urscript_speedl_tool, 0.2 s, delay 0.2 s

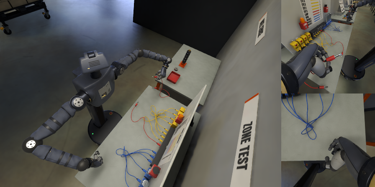R -197 1169 188, 4 64 77, 43 68 -59, 13, tips 17 27 106, 17 67 108, 6 43 74, -10 40 66, -21 39 60. L 280 1034 930, -59 80 -10, -17 0 99, 3, tips 17 -33 106, 18 -58 108, 6 -45 63, -10 -43 56, -22 -42 51. Base. Camera 1311, 9 82 57, 99 -11 0

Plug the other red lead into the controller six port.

speedl(in_tool([0.000, 0.000, 0.000, 0.00, 0.00, 0.00]), a=5) # right
rq_move(219) # right
set_thumb([0.000, 0.000, 0.000]) # right
set_index([0.000, 0.000, 0.000]) # right
set_middle([0.000, 0.000, 0.000]) # right
set_ring([0.000, 0.000, 0.000]) # right
set_little([0.000, 0.000, 0.000]) # right
speedl(in_tool([0.152, -0.072, -0.213, 0.40, 0.28, -0.48]), a=5) # left
rq_move(255) # left
set_thumb([0.000, 0.000, 0.000]) # left
set_index([0.000, 0.000, 0.000]) # left
set_middle([0.000, 0.000, 0.000]) # left
set_ring([0.000, 0.000, 0.000]) # left
set_little([0.000, 0.000, 0.000]) # left
set_base([0.000, 0.000, 0.00])
